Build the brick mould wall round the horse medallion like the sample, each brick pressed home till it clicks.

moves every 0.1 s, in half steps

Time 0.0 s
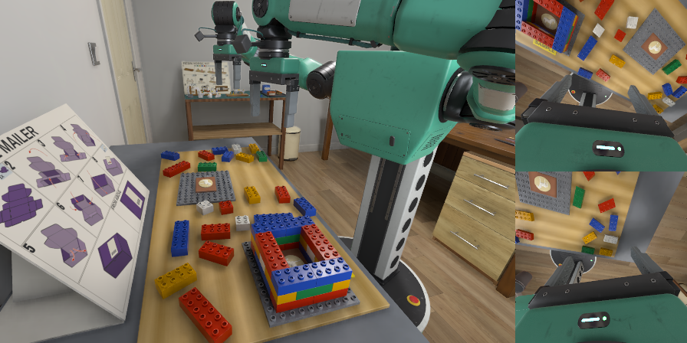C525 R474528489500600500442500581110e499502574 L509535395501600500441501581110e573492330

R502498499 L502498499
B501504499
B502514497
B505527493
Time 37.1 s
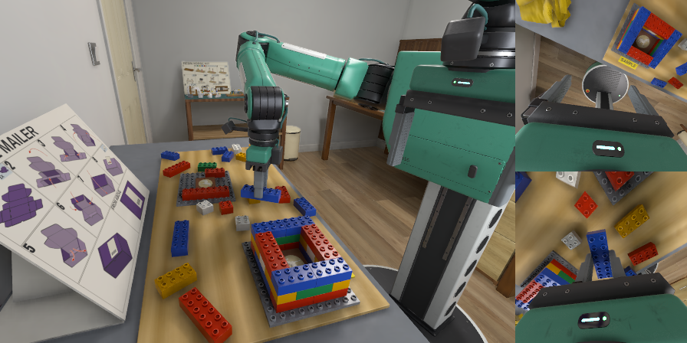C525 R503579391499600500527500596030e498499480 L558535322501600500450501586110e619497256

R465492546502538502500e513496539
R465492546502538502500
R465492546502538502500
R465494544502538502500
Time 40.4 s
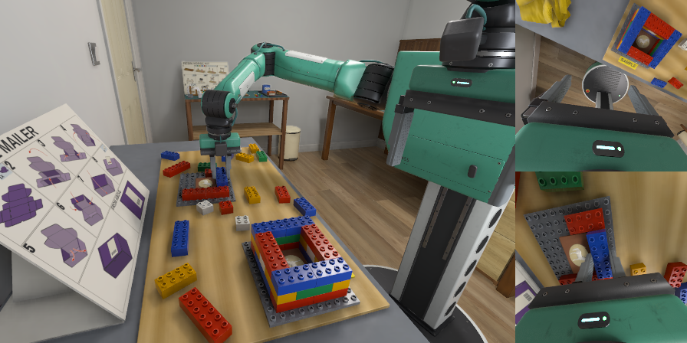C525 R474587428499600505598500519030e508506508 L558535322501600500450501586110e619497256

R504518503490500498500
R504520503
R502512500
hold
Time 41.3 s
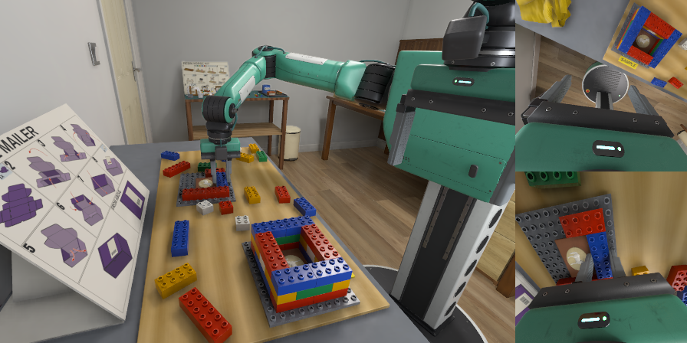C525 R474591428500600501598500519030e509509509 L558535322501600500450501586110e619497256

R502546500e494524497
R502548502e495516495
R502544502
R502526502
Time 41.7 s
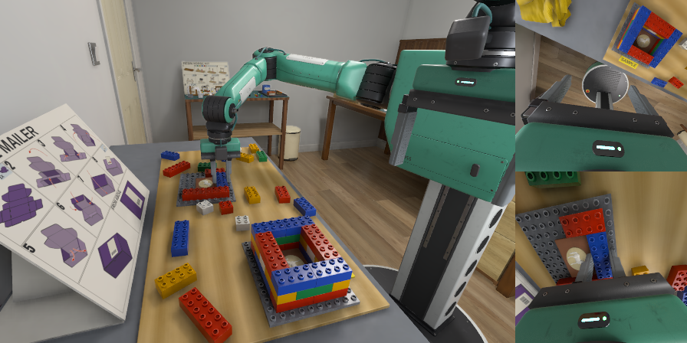C525 R474591428500600501598500519030e509510509 L559535322501600500450501586110e619497256

R502506502
R504502501
R504502501
hold
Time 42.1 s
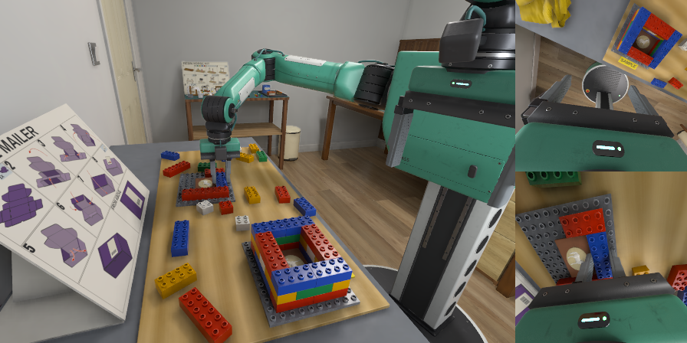C525 R474591428500600501598500519030e509511510 L558535322501600500450501586110e619497256

R504502501
R504502501500500500516
hold
hold
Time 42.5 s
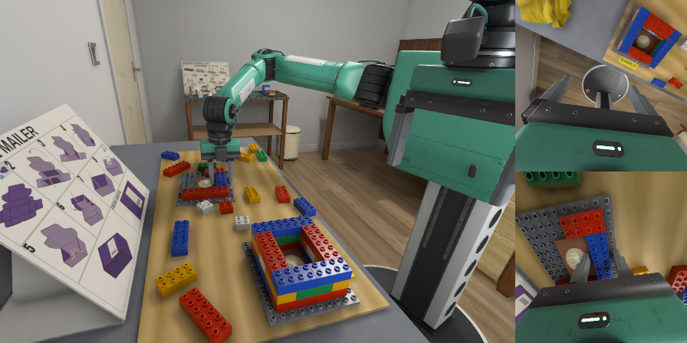C525 R474591428500600501598500519046e509511510 L558535322501600500450501586110e619497256

hold
hold
hold
R502482498
R507464497
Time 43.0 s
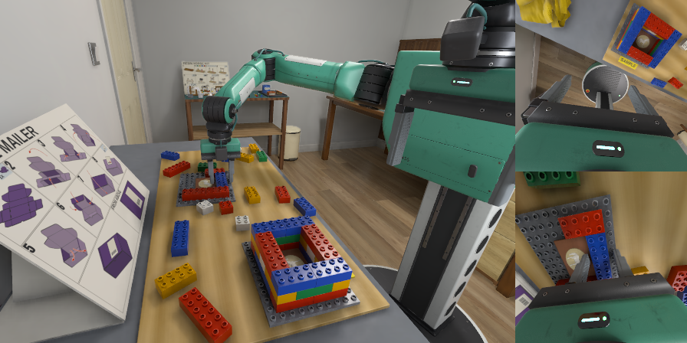C525 R474590428500600501598500519046e509510510 L558535322501600500450501586110e619496256

R530448489500502500500
R560444483
R584456473500504500500e504482503
R600476467500504500500e497484493
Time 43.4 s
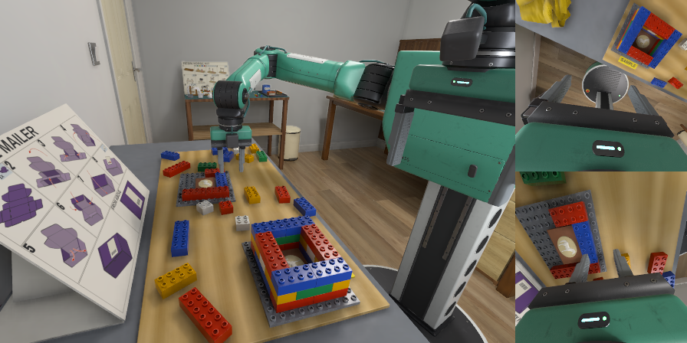C525 R482581425500600500598500518046e511508512 L558535322501600500450501586110e619497256

R608490465500504500500e491488484
R608496465500504500500e486488477
R608500465500506500500e480488466
R601508468e477488461
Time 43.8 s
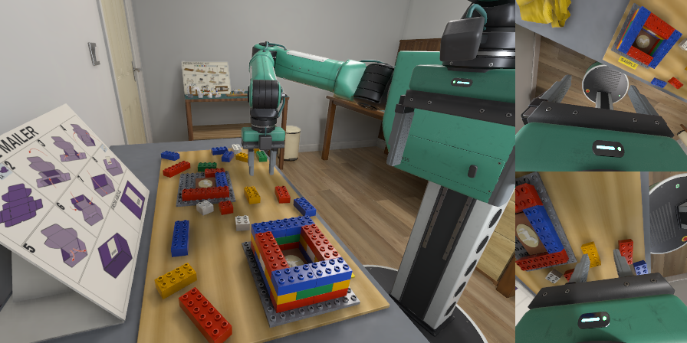C525 R507579417499600500599501514046e508505507 L558535322501600500450501586110e619497256

R582522472500504498500
R561532481
R530532489
R513524498498500500500
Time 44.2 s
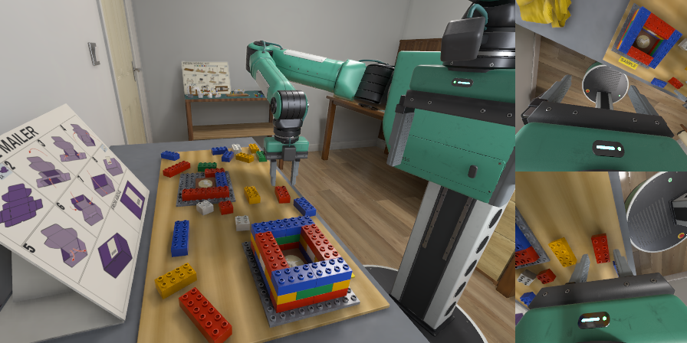C525 R519584412500600501599500512046e504505500 L558535322501600500450501586110e619497256

R502512500
R502504500
hold
R502498500
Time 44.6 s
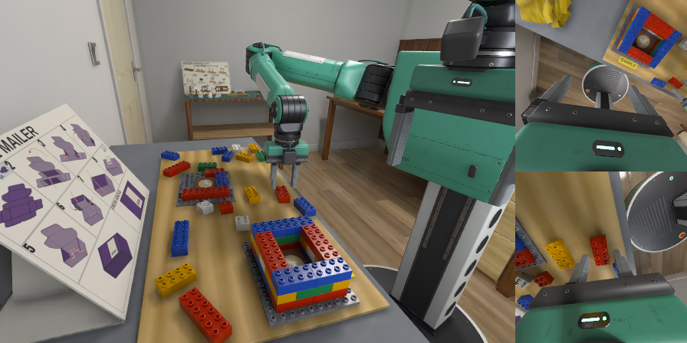C525 R520587412500600500599500512046e504506500 L558535322501600500450501586110e619497256

R502500500
R502514500
R500528500
R500526500
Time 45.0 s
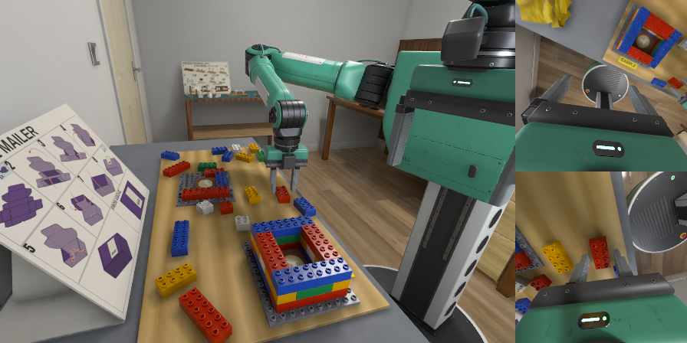C525 R520590412500600500599500512046e503507499 L558535322501600500450501586110e619497256

R502518500500500500460
R504508501500500500460
R502504500500500500460
R502502500500500502490
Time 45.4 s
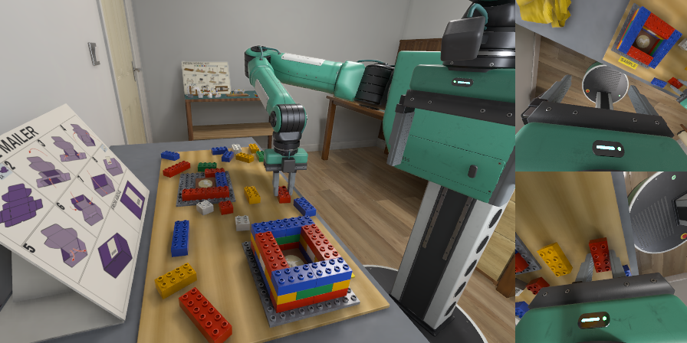C525 R520592412500600500599500512030e503509499 L558535322501600500450501586110e619497256

R502502500500500502490
R502502500500500500490
hold
hold
hold
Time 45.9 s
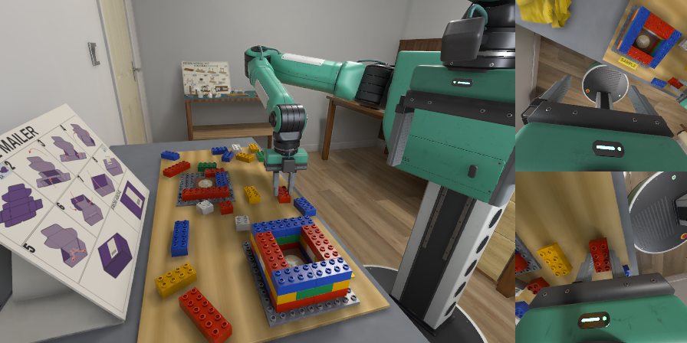C525 R520592412500600500599500512030e503509499 L558535322501600500450501586110e619497256

R500486500
R498468502500504500500e505482505
R487452506500516500500
R473448513500528502500
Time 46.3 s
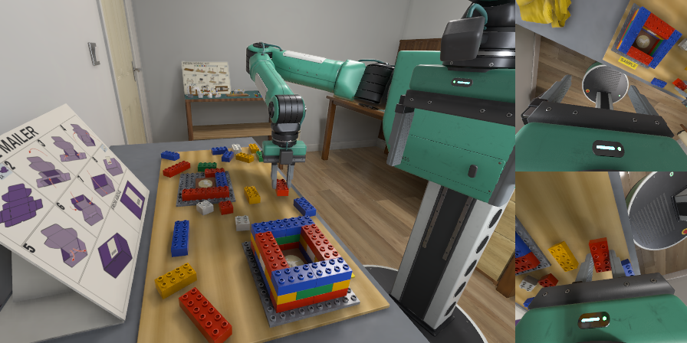C525 R518585413500600500600500504030e504506501 L558535322501600500450501586110e619496256

R458458519500536500500
R445470522500538500500
R437478523500538500500
R436486525502538500500
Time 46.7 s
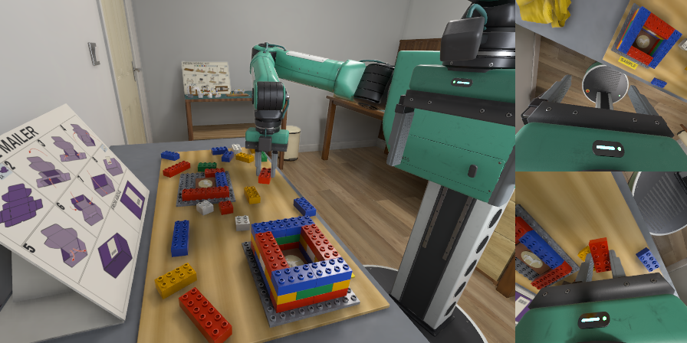C525 R507580417500600500598500480030e509506508 L558535322501600500450501586110e619497256

R438492525500538500500
R436494525500538502500e511502516
R436494525500540502500e508498510
R436492525500540502500
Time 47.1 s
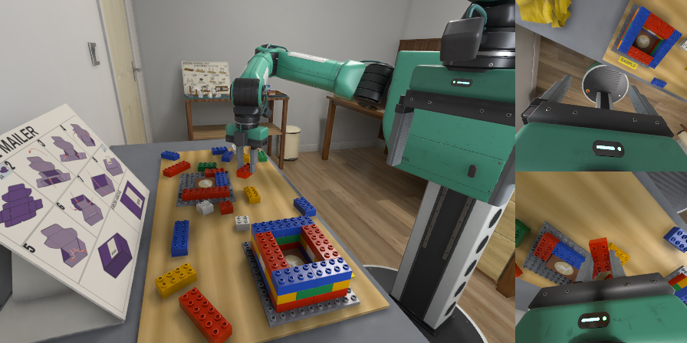C525 R492578423500600500587500450030e511507512 L558535322501600500450501586110e619497256

R436494525500538500500
R436494525500538500500
R434494525502538500500
R436494525502538502500
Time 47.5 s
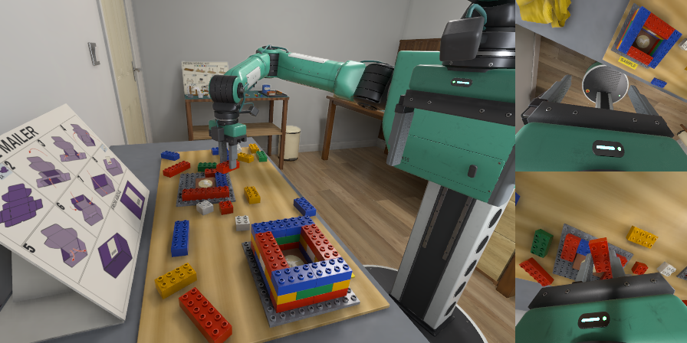C525 R480578428500600500572500431030e512508514 L558535322501600500450501586110e619497256

R436494525500538502500
R436492525500540502500
R436492525500540500500e492490486
R437496523500538500500
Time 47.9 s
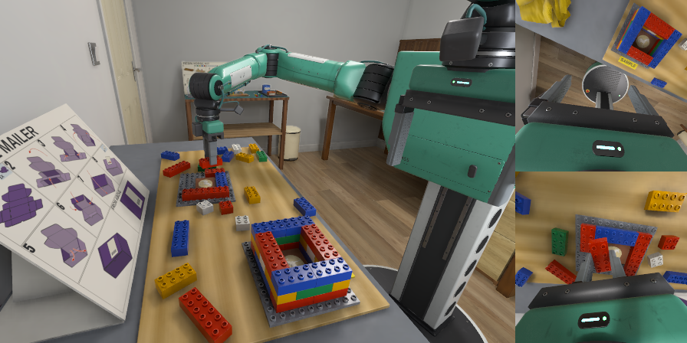C525 R464577434500600500546500411030e512507513 L558535322501600500450501586110e619497256

R437500523500538502500
R441508524500536502500
R454516520500532500500
R467524512500526500500
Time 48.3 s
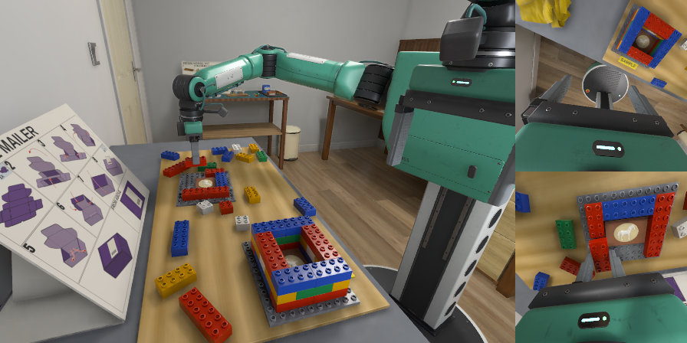C525 R453579439500600499523499403030e510508511 L558535322501600500450501586110e619497256

R483526505502514502500
R498522502
R502510500
hold
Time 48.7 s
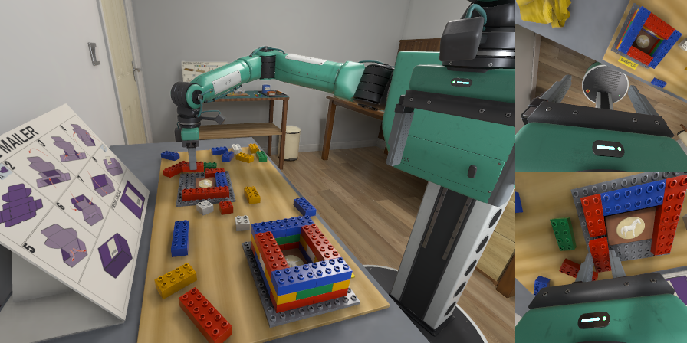C525 R451584439499600500519500402030e509509510 L558535322501600500450501586110e619497256

hold
R504498499
R504500499
R504510499
R504520499
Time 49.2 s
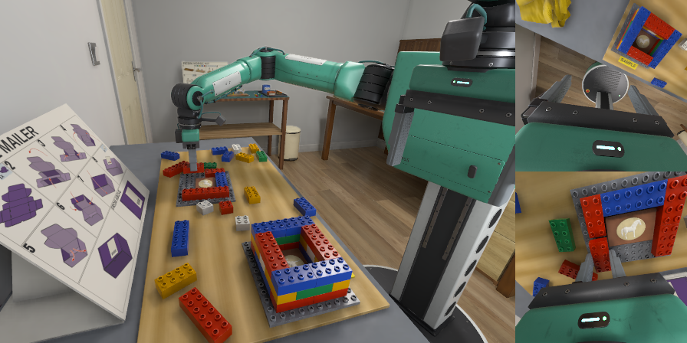C525 R451585439499600500519500402030e509509510 L558535322501600500450501586110e619497256

R504522499
R504518501498500500500
R506516501
R504514501
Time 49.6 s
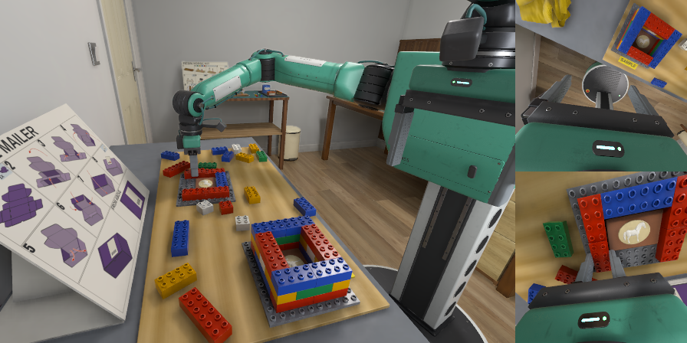C525 R452590439500600499519499402030e509511510 L558535322501600500450501586110e619497256

R502508498
hold
hold
R502520500
R502534500
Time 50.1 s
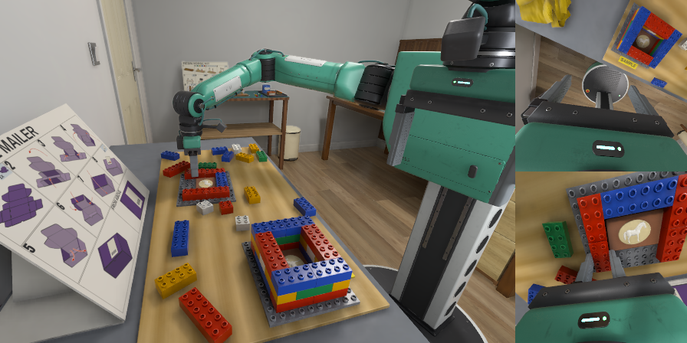C525 R452590439500600499519500402030e509511509 L558535322501600500450501586110e619497256

R502536500
R502540500
R502542500
R502540500
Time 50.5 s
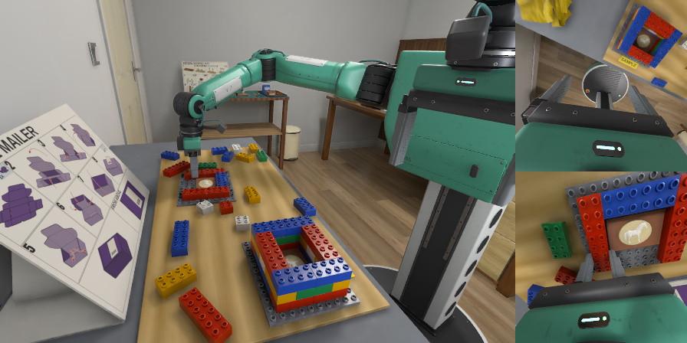C525 R452590439499600500519500402030e508511508 L559535322501600500450501586110e619497256

R502524500e497500495
R502506500
R502502500
R504502501
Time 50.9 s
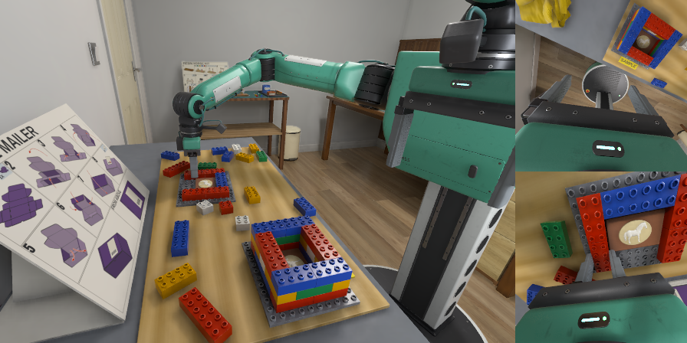C525 R452590439499600500519500402030e508511509 L557536322501600500450501586110e619497256

hold
hold
R504502501500500498516
hold
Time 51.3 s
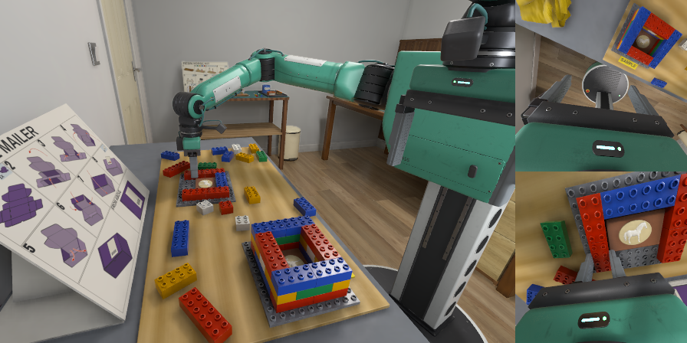C525 R452590439499600500519500402030e508510509 L558535322501600500450501586110e619497256

hold
hold
hold
hold
hold
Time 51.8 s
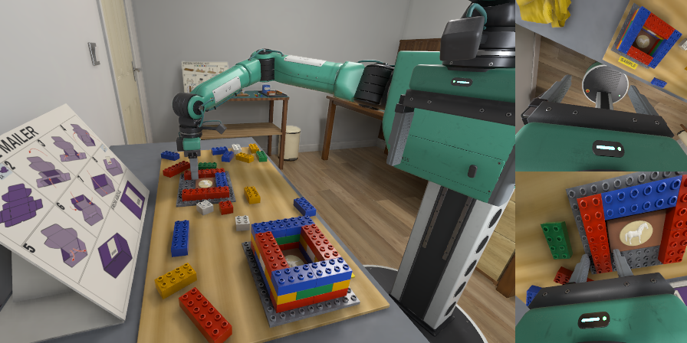C525 R452591439500600500519500402046e508511509 L558535322501600500450501586110e619497256

R502482498
R503466496500498502500
R505454485500486502500
R507454471500474500500
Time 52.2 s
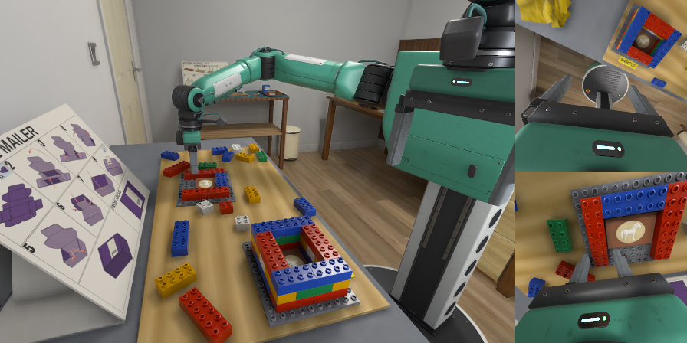C525 R452586438500600500523500403046e509509509 L558535322501600500450501586110e619497256

R507460452500466500500
R509472443502464500500
R510482437502462500500
R510488435500462500500e475484449
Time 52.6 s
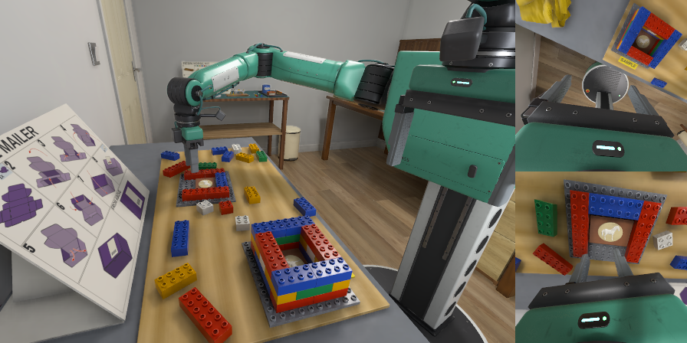C525 R453579425500600500550500414046e505507502 L558535322501600500450501586110e619497256

R510494435500462500500
R510496435500462500500
R510498433500462500500
R510498435500464500500
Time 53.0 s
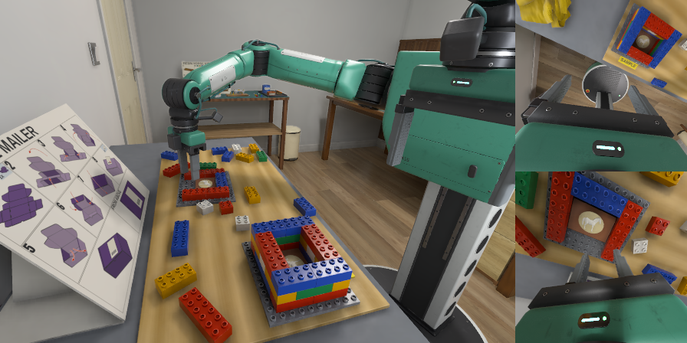C525 R455579411500600501572500431046e500504492 L558535322501600500450501586110e619497256

R510498435500464500500
R508496432498464500500
R510496435498464500500
R510498435500462502500e485496440
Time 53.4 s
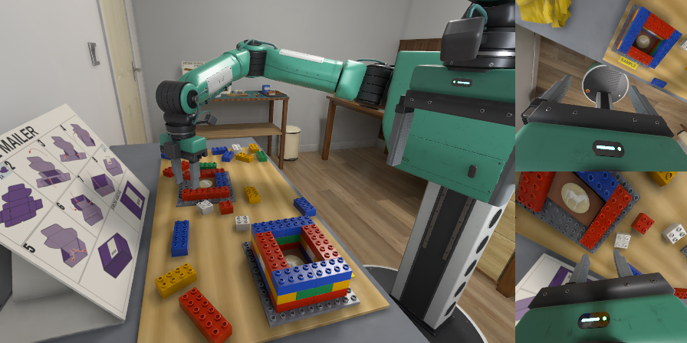C525 R456579397500600500588500452046e496504481 L558535322501600500450501586110e619497256

R510498435500462502500e485496436
R510496435500464500500
R510496435500464500500
R510498435500462500500
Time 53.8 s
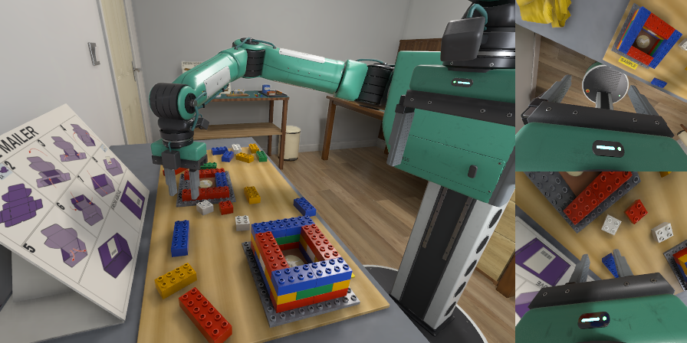C525 R458578383500600501598500478046e494504468 L558535322501600500450501586110e619497256

R510500437500462500500
R508500436498464500500
R510506437498464502500
R509514441500466502500
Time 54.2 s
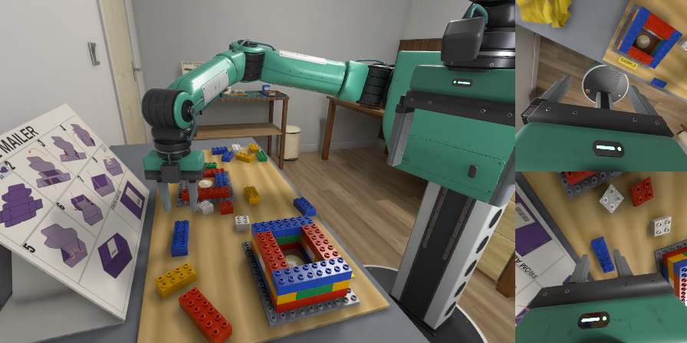C525 R459579371500600500600500502046e493506456 L558535322501600500450501586110e619496256

R506520454500470500500
R504526468500476500500
R503526486
R503522496
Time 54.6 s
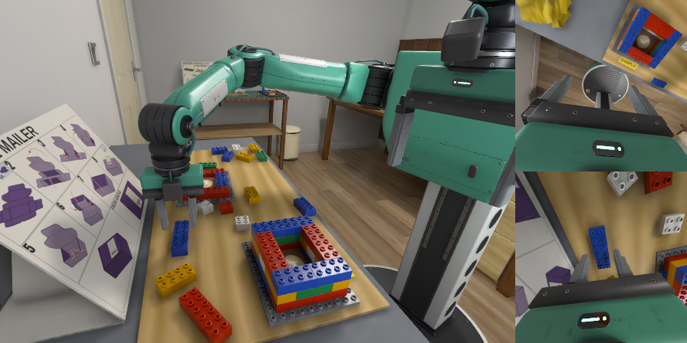C525 R460584364500600501598500518046e492509449 L558535322501600500450501586110e619496256

R502512502500500500500
R502502502
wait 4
R502498502
R501498504
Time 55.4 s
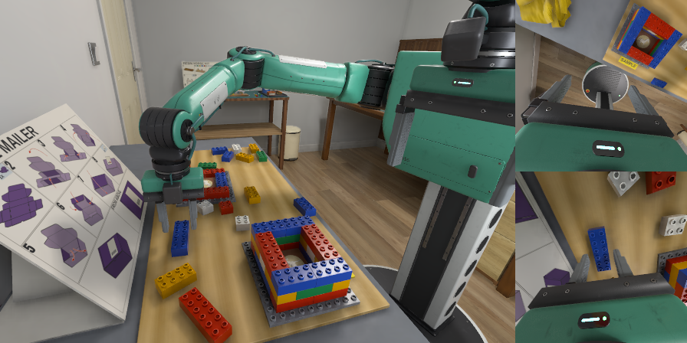C525 R460586364500600501598500518046e492510449 L558535322501600500450501586110e619497256

hold
hold
hold
R502514498
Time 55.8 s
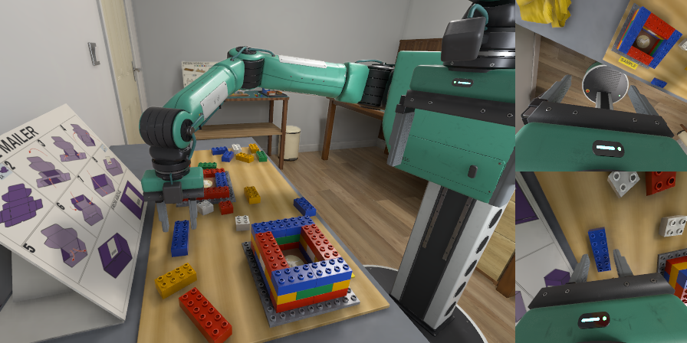C525 R460586365500600501598500518046e492510449 L558535322501600500450501586110e619497256

R502528498e500510488
R502528500
R502516500500500500460
R502508502500500502460
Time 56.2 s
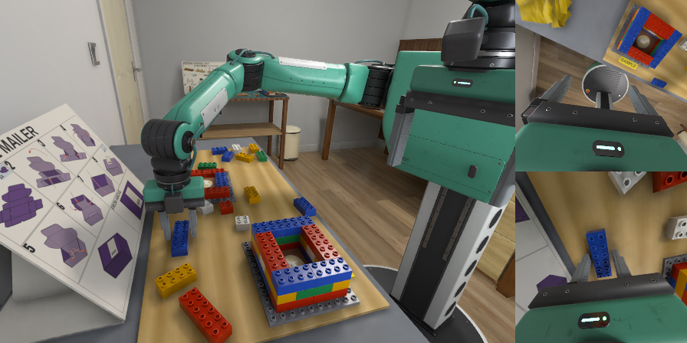C525 R460592364500600501598500518032e492512448 L558535322501600500450501586110e619497256

R502504502500500502460
R502502502500500500490
R502502500500500500490
R502502500500500500490
hold
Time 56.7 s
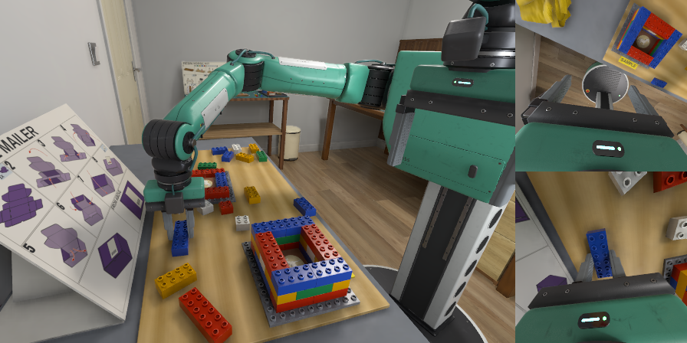C525 R460592364499600501598501518030e492512448 L558535322501600500450501586110e619497256

hold
hold
R502486502
R501468506
R497446530
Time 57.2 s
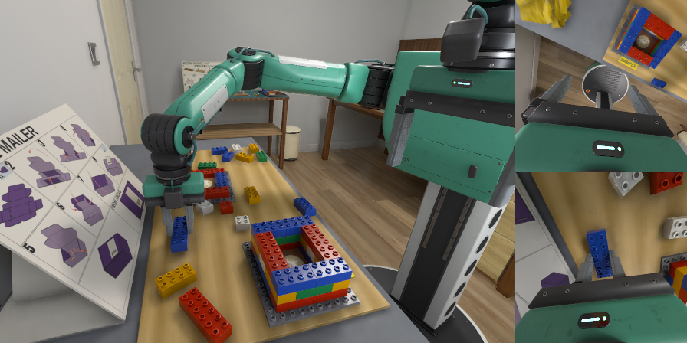C525 R460588365499600501598501518030e492510449 L558535322501600500450501586110e619497256

R493436558502500500500
R488446585
R488466599504498499500
R484480609
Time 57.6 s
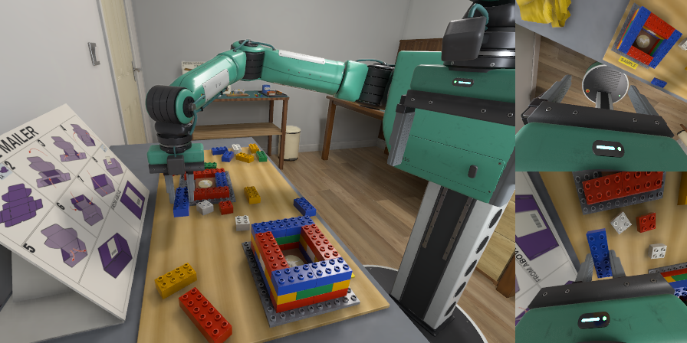C525 R457579380499600502598501519030e493505464 L558535322501600500450501586110e619497256

R484486611504500501500e513492582
R484490611e517494583
R484488609504500501500
R484492609
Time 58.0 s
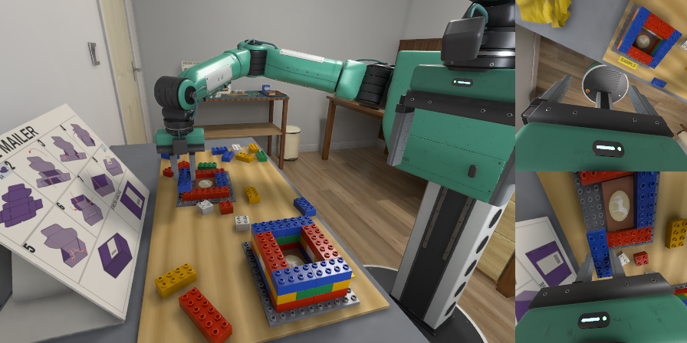C525 R453576406499600504598500519030e497504482 L558535322501600500450501586110e619496256

R485500603504500501500
R490516586
R493526560
R499528530502500498500
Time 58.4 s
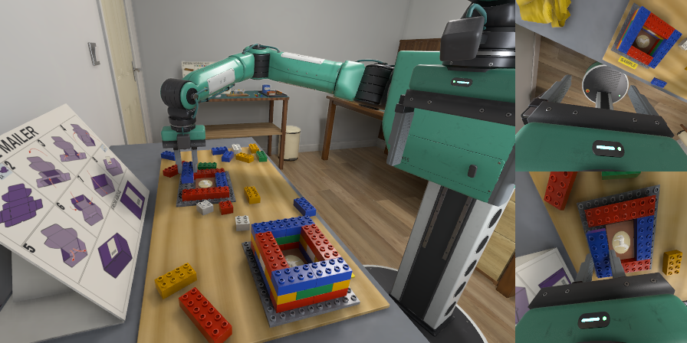C525 R451581423499600506598500519030e501507495 L558535322501600500450501586110e619497256

R501522508
R502512498
hold
R502498500500500502500
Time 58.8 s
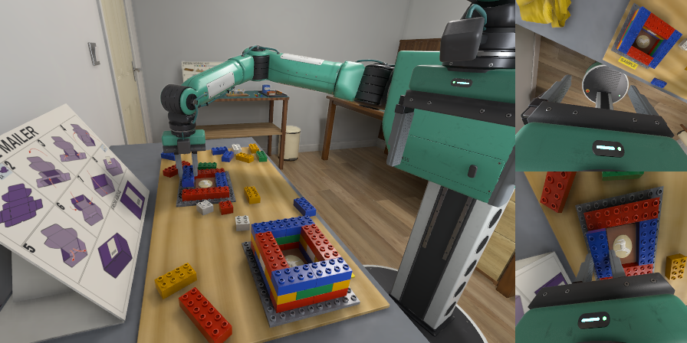C525 R451583423499600506598499519030e501509495 L558535322501600500450501586110e619497256

hold
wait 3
R502496498
R505496497
hold
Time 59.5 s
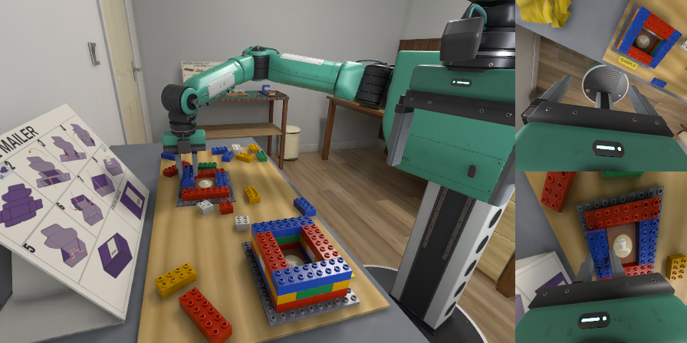C525 R451583422499600506598500519030e501509496 L558535322501600500450501586110e619497256

R502498498
hold
hold
R502504500
R502512500
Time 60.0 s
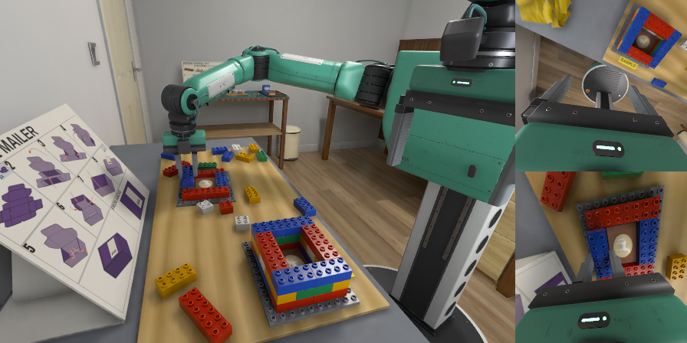C525 R451584422499600506598500519030e501509495 L558535322501600500450501586110e619497256

R502512498e494498487
R503510496
R502510498494500499500
R502514500490500498500
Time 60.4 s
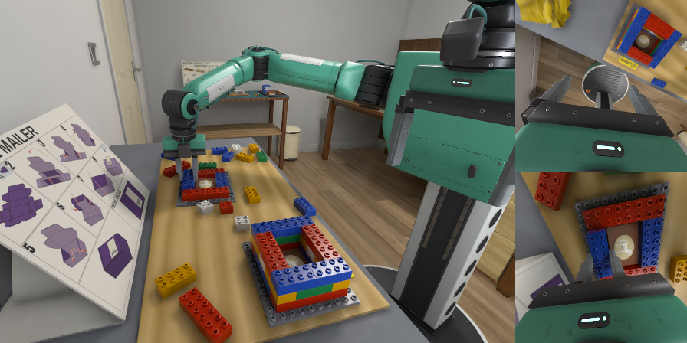C525 R451587422499600505598500519030e501509495 L558535322501600500450501586110e619497256

R502518502492500499500
R502518500
R502510498
R502506498500500500500
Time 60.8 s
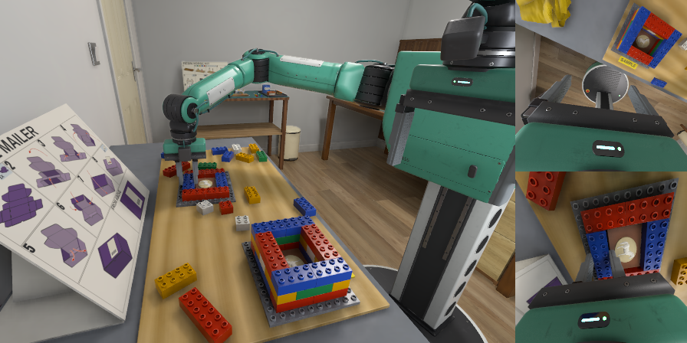C525 R451589422500600501598500519030e501511496 L558535322501600500450501586110e619497256

hold
hold
R502522500
R502538500
R502544500
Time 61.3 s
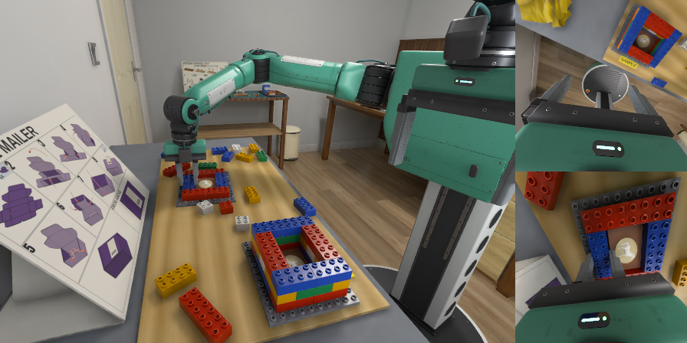C525 R451590422499600501598500519030e501511496 L558535322501600500450501586110e619497256

R502546500
R502548500
R502544500
R504526501
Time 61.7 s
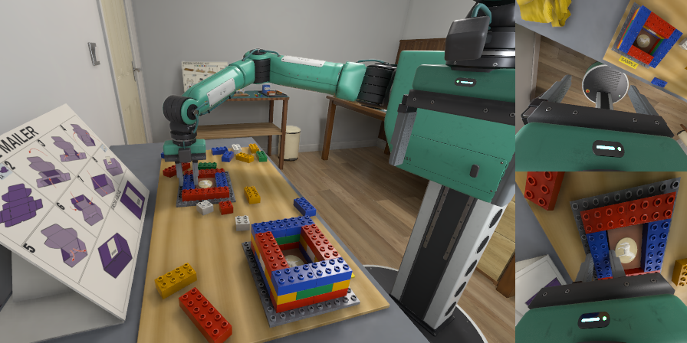C525 R451590422500600501598500519030e501512495 L558535322501600500450501586110e619497256

R504506501
R504502501
hold
hold
